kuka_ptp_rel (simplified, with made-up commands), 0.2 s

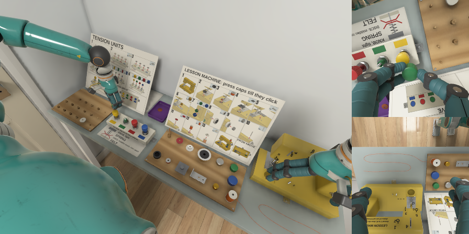R joints -55 104 92 105 -71 101 112, 355 -467 246, 0 0 -100, 0 100 0, 126, tips 0 -75 146, 12 74 147, -12 74 147. L joints 128 77 -112 113 -75 67 123, 461 244 100, 0 0 -100, 38 93 0, 17, tips 0 19 145, 12 -15 147, -12 -16 146. Torso joints 424. Base. Camera 78 -225 656, 61 25 -75, 44 -90 6

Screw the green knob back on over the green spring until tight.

R: PTP_REL {A1 0.27, A2 -0.14, A3 0.34, A4 0.02, A5 0.07, A6 0.37, A7 0.07}
L: PTP_REL {A1 2.41, A2 -4.02, A3 0.24, A4 2.83, A5 0.01, A6 -0.80, A7 14.74}
L: GRIP(1.6)
SET_torso({t1 -1.5})
